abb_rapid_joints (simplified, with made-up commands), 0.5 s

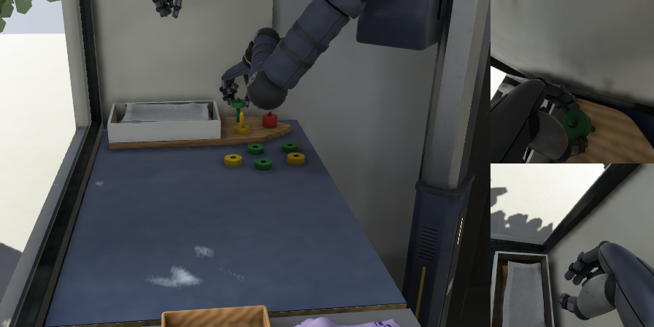R joints 93 -17 -84 49 57 -77 61, 623 195 1293, 0 0 -100, 99 13 0, 20, tips 15 29 124, 21 64 125, 4 65 125, -13 65 121, -28 66 109. L joints 31 16 -58 100 4 -83 58, 510 26 1021, -1 0 -100, -100 1 1, 39, tips 15 -20 124, 24 -73 125, 6 -74 125, -10 -41 66, -21 -39 59. Torso joints 936. Base. Camera -416 1414 1544, 50 -77 -40, -84 -55 1
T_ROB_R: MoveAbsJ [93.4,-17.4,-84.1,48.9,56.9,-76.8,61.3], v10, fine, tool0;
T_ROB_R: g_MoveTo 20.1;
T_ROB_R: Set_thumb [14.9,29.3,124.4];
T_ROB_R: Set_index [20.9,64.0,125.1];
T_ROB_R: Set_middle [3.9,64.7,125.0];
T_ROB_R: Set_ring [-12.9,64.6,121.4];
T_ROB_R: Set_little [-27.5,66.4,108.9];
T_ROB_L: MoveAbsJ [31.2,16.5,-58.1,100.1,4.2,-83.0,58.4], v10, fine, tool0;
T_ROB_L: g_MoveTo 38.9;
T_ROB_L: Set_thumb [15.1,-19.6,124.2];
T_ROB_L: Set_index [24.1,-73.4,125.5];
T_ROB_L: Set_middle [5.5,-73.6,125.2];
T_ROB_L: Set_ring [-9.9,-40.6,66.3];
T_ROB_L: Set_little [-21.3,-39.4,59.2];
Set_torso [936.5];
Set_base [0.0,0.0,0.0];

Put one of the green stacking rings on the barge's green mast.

T_ROB_R: g_MoveTo 19.9;
T_ROB_R: Set_thumb [15.0,29.0,124.4];
T_ROB_R: Set_index [21.0,64.3,124.9];
T_ROB_R: Set_middle [3.9,64.6,125.1];
T_ROB_R: Set_ring [-13.0,64.7,121.4];
T_ROB_R: Set_little [-27.5,66.5,108.9];
T_ROB_L: MoveAbsJ [29.4,16.2,-58.8,96.3,2.3,-78.5,59.2], v60, fine, tool0;
T_ROB_L: g_MoveTo 23.9;
T_ROB_L: Set_thumb [15.1,-23.6,123.9];
T_ROB_L: Set_index [23.7,-71.9,125.2];
T_ROB_L: Set_middle [6.6,-71.6,124.2];
T_ROB_L: Set_ring [-9.9,-40.7,66.5];
T_ROB_L: Set_little [-21.0,-39.4,59.2];
